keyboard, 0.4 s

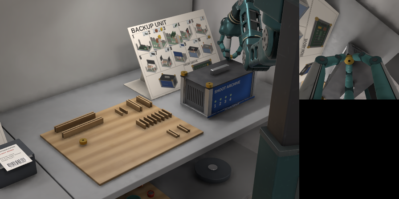R 322 673 1676, 0 100 -1, 64 -1 -77, 20, tips 0 -19 151, 16 9 150, -15 9 151. Base. Camera 816, 0 46 89, 100 1 0

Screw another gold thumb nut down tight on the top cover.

> q10 z2 thumb 0 -6 2 index 8 4 3 middle -9 5 4
